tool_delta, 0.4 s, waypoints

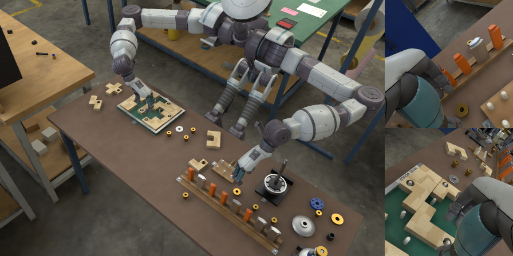R -191 1179 1244, -2 100 2, 82 3 -57, 48, tips 21 23 153, 30 92 155, 6 92 154. L 293 1128 773, 0 100 0, 76 0 64, 49, tips 21 -23 153, 30 -92 155, 5 -92 155. Base. Camera 1243, 4 73 68, 100 -6 0

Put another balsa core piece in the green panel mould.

R500500493500500501501t500500500i500502500m500500500 L500500500500500500501t500500500i500500500m500500500 B500500500
